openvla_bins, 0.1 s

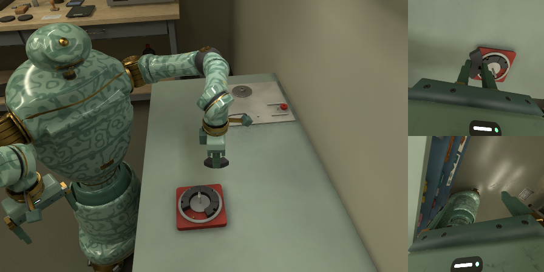R -378 212 710, 4 74 67, -68 51 -52, 110. L 37 70 841, 4 74 67, -2 67 -74, 25. Base. Camera 748, -4 -74 -67

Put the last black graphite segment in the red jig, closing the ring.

128 128 128 128 128 128 255 119 140 117 128 135 136 45 128 128 128
